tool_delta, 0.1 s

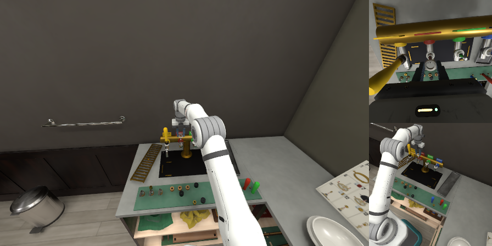R -26 527 687, 0 100 0, 100 0 9, 30. Base. Camera 806, 0 53 85, 100 0 0

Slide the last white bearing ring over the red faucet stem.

R500500512500500500470 B500500500
